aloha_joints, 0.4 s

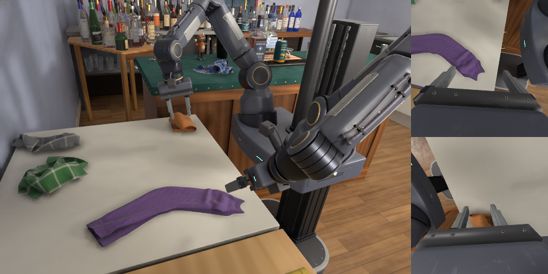R joints 11 29 32 104 -30 70 -38, 400 -141 903, -17 4 -98, 95 -25 -17, 49. L joints 65 19 40 115 11 57 -118, 356 256 888, 7 -67 -74, -99 -10 0, 110. Torso joints 443. Base. Camera 685 681 1301, -37 -79 -49, -91 40 4
[1.142, 0.332, 0.705, 2.005, 0.195, 0.996, -2.052, 1.00, 0.186, 0.507, 0.556, 1.817, -0.521, 1.219, -0.671, 0.45, 0.443, 0.000, 0.000, 0.000]

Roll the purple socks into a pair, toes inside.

[1.050, 0.307, 0.701, 2.010, 0.101, 0.958, -1.976, 0.87, 0.218, 0.468, 0.578, 1.872, -0.492, 1.132, -0.683, 0.53, 0.443, 0.000, 0.000, 0.000]
